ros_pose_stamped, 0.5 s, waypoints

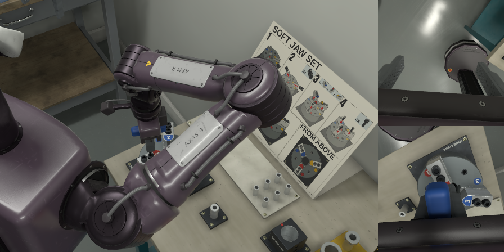R 367 -67 1043, 0 0 -100, 74 67 0, 19. L 495 347 1214, 0 0 -100, 0 -100 0, 110. Base. Camera -191 -500 1973, 55 31 -78, 51 -86 1
right_pose: {position: {x: 0.3669, y: -0.0672, z: 1.0428}, orientation: {x: 0.406, y: 0.914, z: 0.001, w: 0.002}}
right_gripper: {position: 0.0193}
left_pose: {position: {x: 0.4951, y: 0.3467, z: 1.2139}, orientation: {x: 1.000, y: 0.000, z: -0.001, w: 0.001}}
left_gripper: {position: 0.1100}
base: {forward: 0.0000, left: 0.0000, turn_left: 0.000}

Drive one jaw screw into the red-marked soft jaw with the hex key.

right_pose: {position: {x: 0.3676, y: -0.0667, z: 1.0432}, orientation: {x: 0.842, y: 0.540, z: 0.000, w: 0.001}}
right_gripper: {position: 0.0001}
left_pose: {position: {x: 0.4952, y: 0.3467, z: 1.2136}, orientation: {x: 1.000, y: 0.000, z: -0.001, w: 0.001}}
